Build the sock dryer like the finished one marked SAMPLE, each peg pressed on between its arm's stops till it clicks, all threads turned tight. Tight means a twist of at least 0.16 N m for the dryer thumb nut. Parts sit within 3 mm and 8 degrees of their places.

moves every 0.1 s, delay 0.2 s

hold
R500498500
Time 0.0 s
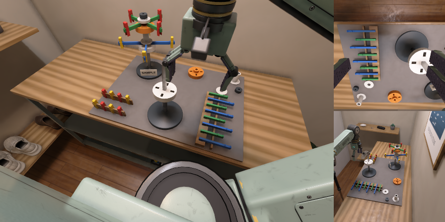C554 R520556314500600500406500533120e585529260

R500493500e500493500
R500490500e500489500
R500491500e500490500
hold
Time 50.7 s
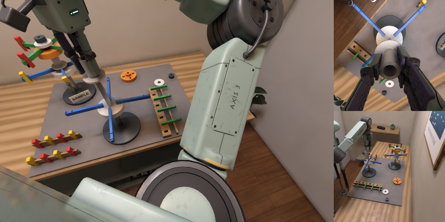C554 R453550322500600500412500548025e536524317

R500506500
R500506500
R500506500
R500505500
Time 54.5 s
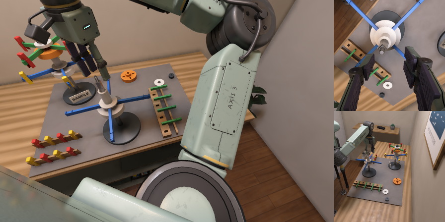C554 R453557329500600500412500548053e537529320

R496530547
R496530548
R497529546
R497530547
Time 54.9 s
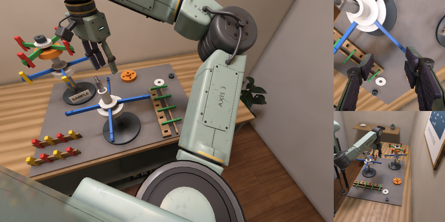C554 R452567348500600499413501549054e534535324

R496530547
R496530548
R496529547501501500500
R496531548
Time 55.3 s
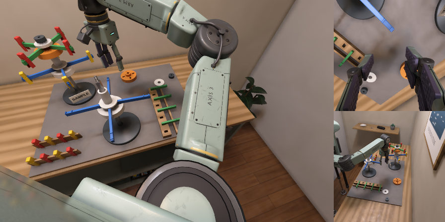C554 R450579367500600499413501549054e529542329

R496530547
R497531548
R497529547
R497530545
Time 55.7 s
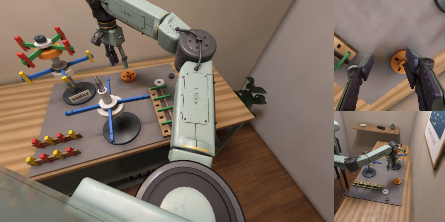C554 R449591386500600498413501550054e520549333

R496530541502500500500
R497529529
R498525515
R500516506
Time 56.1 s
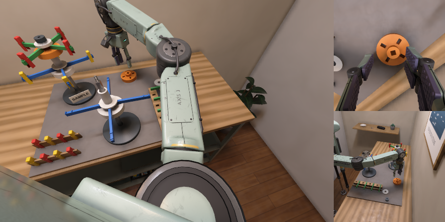C554 R448604404500600499413501550054e504557335

hold
hold
hold
R499509500
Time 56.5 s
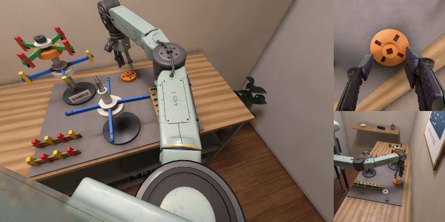C554 R448608406500600500413500550054e504559336

R499518500
R499525500500501500500
R500523500
R500518500
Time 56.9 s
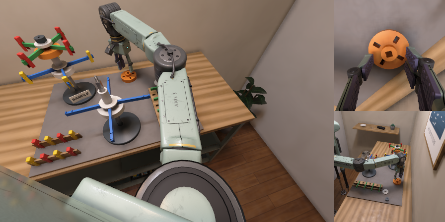C554 R448612406500600500413500550054e504560336

R501511500
R500504501
R500501500
hold
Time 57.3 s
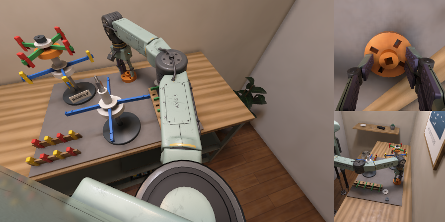C554 R448619406500600500414500550054e505564336

R500500500500500500460
R500500500500500500460
R500500500500500500460
R500500500500500500460
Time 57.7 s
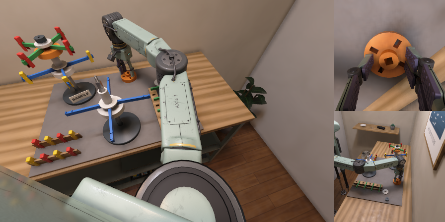C554 R448619406500600500414500550053e505564336

R500500500500500500460
R500500500500500500466
hold
hold
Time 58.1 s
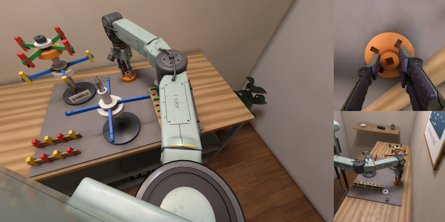C554 R448619406500600500414500550031e505564336

hold
hold
hold
hold
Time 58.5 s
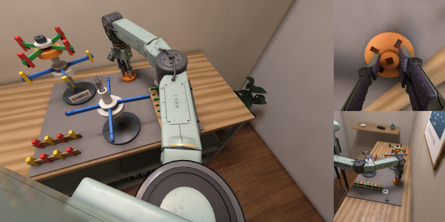C554 R448619406500600500414500550030e505564336

R500490500
R500479498500499500500
R500469491500498500500
R502464481500496500500
R503462472500495500500
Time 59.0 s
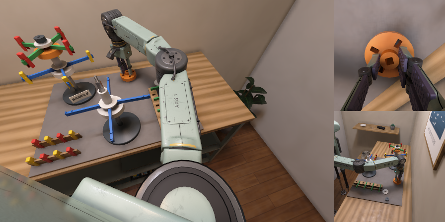C554 R447614405500600500413500550030e506561336

R503459466500494500500
R502458463499493500500
R502459463499492500500
R502460463499493500500
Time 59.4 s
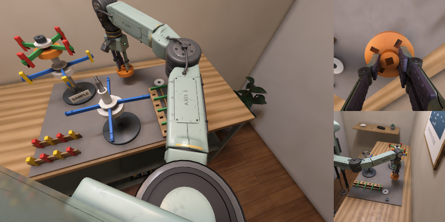C554 R448598393500600501410499543030e517552334

R503459463499493500500
R503459463499493500500
R503458462499492500500
R502458462499492500500
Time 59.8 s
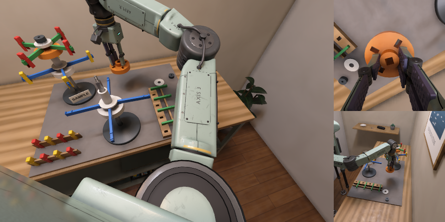C554 R449581379500600501406499534030e524544330

R502458462499493500500
R502459463499493500500
R503459463499493499500
R502459461499492499500
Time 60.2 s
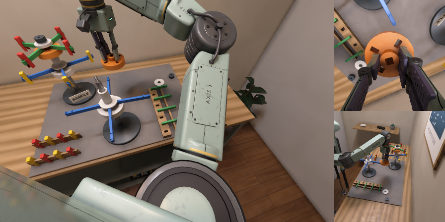C554 R450565363500600501403499524030e527535326

R502462460499492500500
R503467456499492500500
R504475453500493500500
R503487449500492500500e511489489
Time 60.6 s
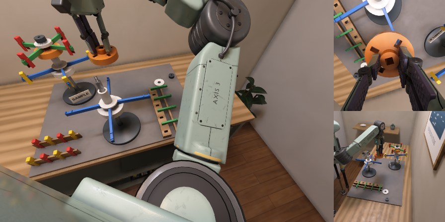C554 R451551349500600501401500514030e528529323

R503497448499493500500
R503504458498494499500
R502506472499496500500
R501505485499498500500
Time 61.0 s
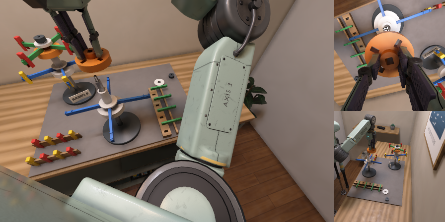C554 R453544327500600501400500503030e533524318

hold
hold
hold
hold
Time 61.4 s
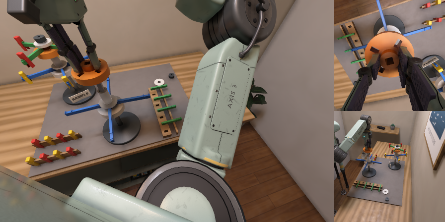C554 R453546322500600501400500500030e534525318

R500501500
R500503501
R500505501
R500506500
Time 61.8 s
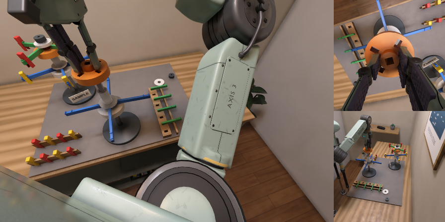C554 R453546322500600500400500500030e534525318

R500506500
R500505500
R500505500
R500505500
